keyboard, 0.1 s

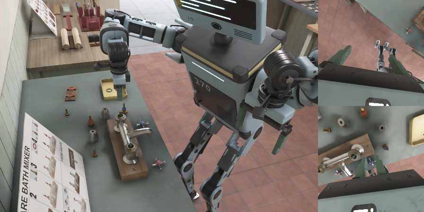R -130 685 933, 0 100 0, -17 0 99, 24. L 296 507 532, 0 100 0, -62 0 79, 110. Base. Camera 850, 3 62 79, 100 -5 0

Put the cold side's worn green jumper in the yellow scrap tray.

R> d2 r1 s20
